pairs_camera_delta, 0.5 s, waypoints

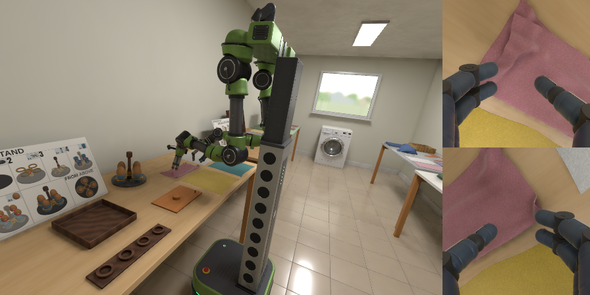R -170 86 1499, -42 83 37, 79 13 60, 39, tips 0 -29 146, 12 28 147, -12 28 147. L -290 114 1336, -35 86 38, -2 -41 91, 38, tips 0 28 146, 12 -27 147, -12 -27 147. Base. Camera 1381, 11 -96 -26

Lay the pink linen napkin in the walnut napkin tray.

R: position x=-40 y=+10 z=-54 rotation rx=+2.6 ry=-18.8 rz=-19.9 grip=+4 thumb thumb_x=+0 thumb_y=-2 thumb_z=+0 index index_x=+0 index_y=+2 index_z=+0 middle middle_x=+0 middle_y=+2 middle_z=+0 | L: position x=-46 y=-31 z=+101 rotation rx=-15.7 ry=+29.7 rz=-9.4 grip=+6 thumb thumb_x=+0 thumb_y=+3 thumb_z=+0 index index_x=+0 index_y=-3 index_z=+0 middle middle_x=+0 middle_y=-2 middle_z=+0 | base forward=+0 left=+0 turn_left=+0.0
